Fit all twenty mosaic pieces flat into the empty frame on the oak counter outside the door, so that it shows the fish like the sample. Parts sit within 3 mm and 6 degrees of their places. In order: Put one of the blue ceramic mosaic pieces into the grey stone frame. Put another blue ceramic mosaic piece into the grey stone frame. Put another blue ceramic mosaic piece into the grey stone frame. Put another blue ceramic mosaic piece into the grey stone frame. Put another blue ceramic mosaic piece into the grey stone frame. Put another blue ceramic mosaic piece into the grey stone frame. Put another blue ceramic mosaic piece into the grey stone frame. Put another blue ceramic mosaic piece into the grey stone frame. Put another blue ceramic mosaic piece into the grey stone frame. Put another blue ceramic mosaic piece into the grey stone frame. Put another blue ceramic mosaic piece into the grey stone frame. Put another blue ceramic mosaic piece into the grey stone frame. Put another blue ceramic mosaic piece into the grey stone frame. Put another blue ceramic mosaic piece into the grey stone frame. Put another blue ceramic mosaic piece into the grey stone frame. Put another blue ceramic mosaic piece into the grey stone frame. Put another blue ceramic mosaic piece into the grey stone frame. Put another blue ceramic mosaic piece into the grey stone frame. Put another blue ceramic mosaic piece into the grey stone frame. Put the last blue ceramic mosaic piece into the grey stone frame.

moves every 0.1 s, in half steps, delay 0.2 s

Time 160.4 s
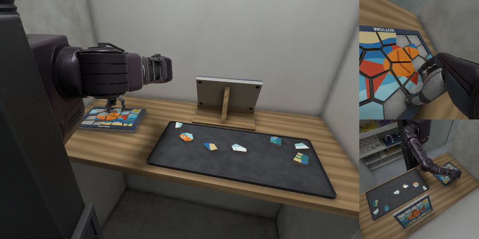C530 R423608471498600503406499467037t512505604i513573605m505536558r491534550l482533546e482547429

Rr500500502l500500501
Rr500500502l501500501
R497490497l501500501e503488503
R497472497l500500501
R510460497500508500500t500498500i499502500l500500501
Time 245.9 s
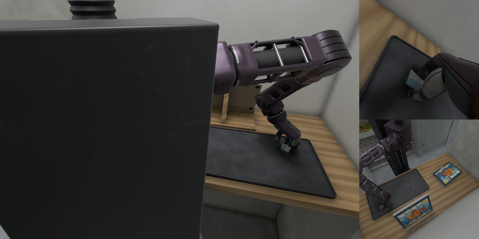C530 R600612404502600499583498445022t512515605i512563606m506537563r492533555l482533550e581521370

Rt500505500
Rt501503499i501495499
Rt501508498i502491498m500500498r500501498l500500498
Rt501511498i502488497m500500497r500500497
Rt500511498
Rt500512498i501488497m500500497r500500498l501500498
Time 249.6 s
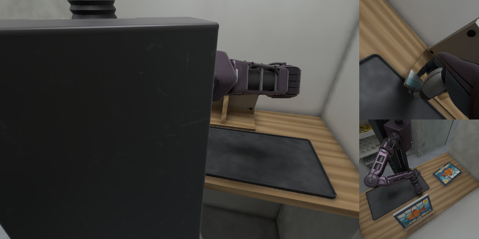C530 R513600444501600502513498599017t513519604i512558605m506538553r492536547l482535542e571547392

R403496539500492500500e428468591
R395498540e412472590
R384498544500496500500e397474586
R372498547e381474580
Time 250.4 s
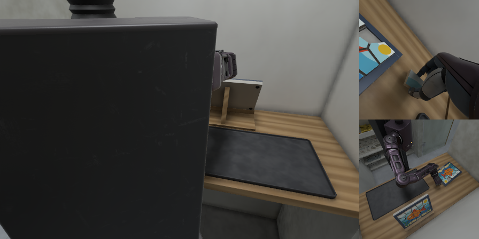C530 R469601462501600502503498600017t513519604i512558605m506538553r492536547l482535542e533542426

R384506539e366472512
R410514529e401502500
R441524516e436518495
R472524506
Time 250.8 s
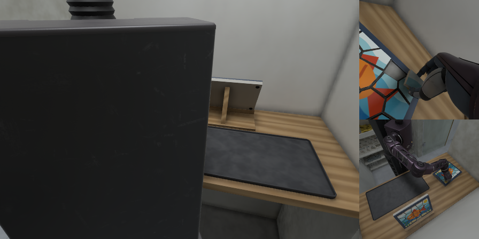C530 R444602471501600502503498600017t513519604i512558605m506538553r492536547l482535542e505532432

R489514501
hold
hold
hold
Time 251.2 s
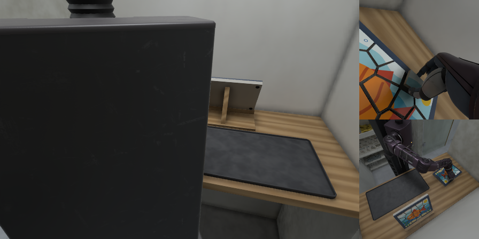C530 R436605474501600502503498600017t513519604i512558605m506538553r492536547l482535542e495535432

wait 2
R502500495
hold
R500498496
hold
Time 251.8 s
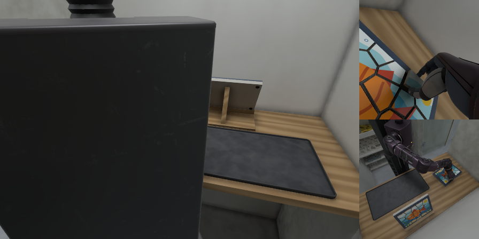C530 R436605474501600502503498600017t513519604i512558605m506538553r492536547l482535542e496535432

hold
R498500496
R498504496
R498508496t500509498i501491498
R498508496t500503500i500497500
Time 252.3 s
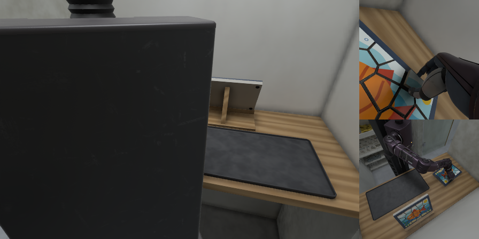C530 R436605473501600502503498600017t513519604i512558605m506538553r492536547l482535542e496535432

Rt500499500i500501500
Rt500497500i500503500
Rt500495500i500504500
Ri500503500
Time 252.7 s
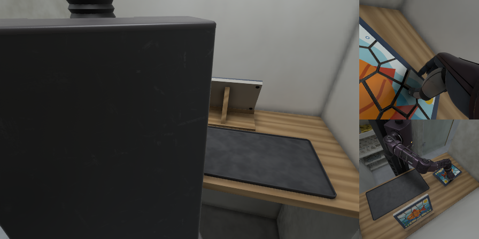C530 R436607473501600502503498600018t512518605i512559606m506538553r492536547l482535542e496536431

Rt500496500
hold
Rt500497500
hold
hold
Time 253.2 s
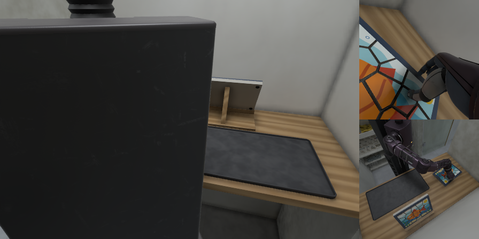C530 R436607473501600502503498600025t512513604i512563606m506538553r492536547l482535542e496536431

hold
R497480499
R503458496500498500500t501494500i501507500m500499502r500500501l500500501
R522430485500488500500t501483500i501518500m500500505r500498505l500498504
R551414472500474500500t500484500i500519500m500500505r500499504l500499503
R583402456500460500500i500512499m499500505l501499505e632422493
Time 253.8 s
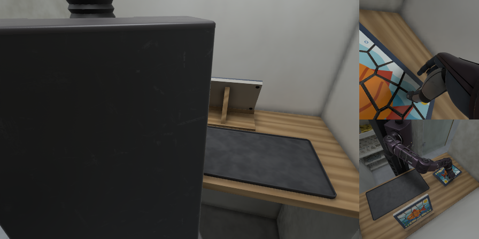C530 R436603473501600502502498600028t512511604i512564606m506538553r492536547l482535543e497534432

R611402444500448500500t500497500m499499504r500500502e666422473
R624422435500440500500m500499504l500499503e676440451
R626448434497438499500r500500502
R624474435497438499500r500500502l500500501
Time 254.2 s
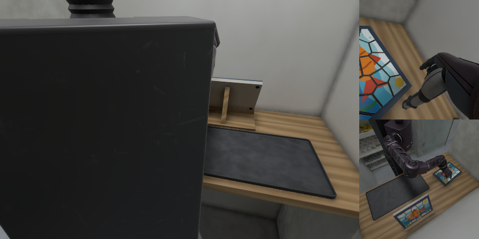C530 R454583464500600503473497596052t513495605i512583605m505537560r492534552l482533548e521521430

R622488436497440499500
R613498440497444499500r500500502
R601500446497450499500
R570500461498462501500
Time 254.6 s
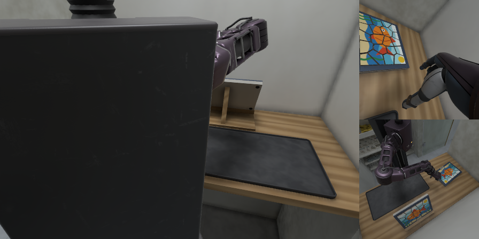C530 R479578452499600502436497577052t513496605i512583605m506537562r492534554l482533550e553518414

R542500476498476501500
R517500490
hold
hold
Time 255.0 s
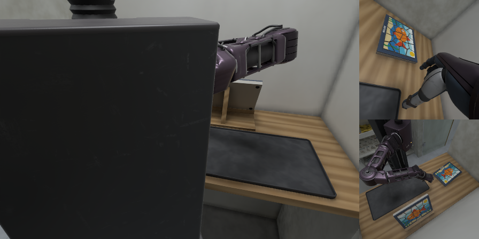C530 R492578445498600502421497561052t513496605i512583605m506537562r492534555l482533550e568522399

hold
hold
hold
R497500499
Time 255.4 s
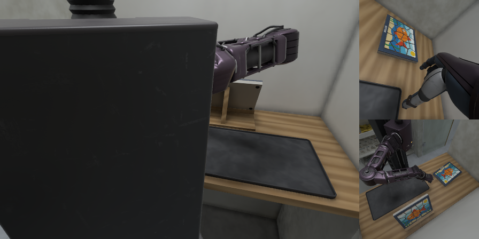C530 R492578445498600501420498560052t513496605i512583605m506537562r492534555l482533550e569522398

hold
hold
hold
hold
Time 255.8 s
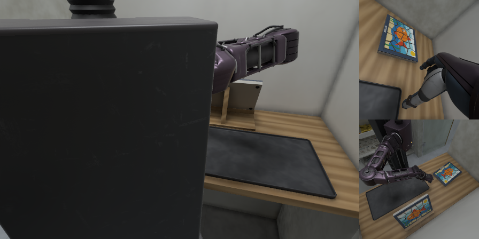C530 R492578445498600501420498560052t513496605i512583605m506537562r492534555l482533550e569522398

done
